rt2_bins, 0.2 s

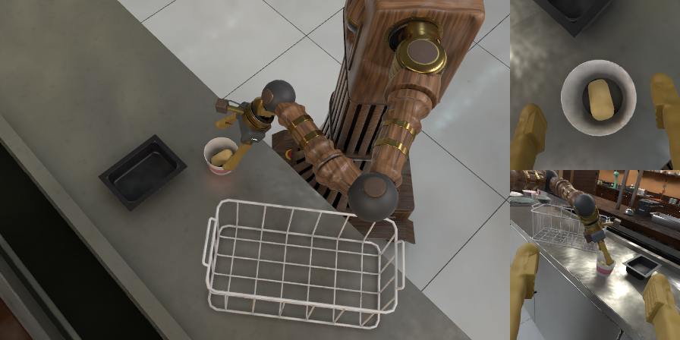R 359 -89 288, 2 100 -7, 100 -3 -8, 100. L 443 326 94, 53 11 -84, 20 -98 0, 100. Camera 408 997 1291, -3 -45 -89, -100 -2 4

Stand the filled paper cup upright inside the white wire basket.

0 128 128 128 128 128 128 0 132 128 115 128 128 128 1
